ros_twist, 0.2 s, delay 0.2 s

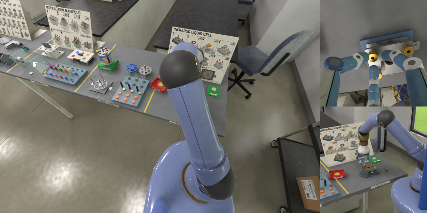R 518 99 81, 0 0 -100, -76 -65 0, 22, tips 0 -17 146, 20 13 149, -14 9 146. Base. Camera 8 164 701, 52 10 -85, 18 -98 0

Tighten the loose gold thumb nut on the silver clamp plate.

twist: {linear: {x: -0.003, y: -0.001, z: 0.002}, angular: {x: 0.04, y: 0.01, z: 2.00}}
gripper: {position: 0.025}
thumb: {thumb_x: 0.000, thumb_y: 0.000, thumb_z: 0.000}
index: {index_x: -0.008, index_y: -0.006, index_z: -0.001}
middle: {middle_x: 0.000, middle_y: 0.000, middle_z: 0.000}
cmd_vel: {linear: {x: 0.000, y: 0.000}, angular: {z: 0.00}}
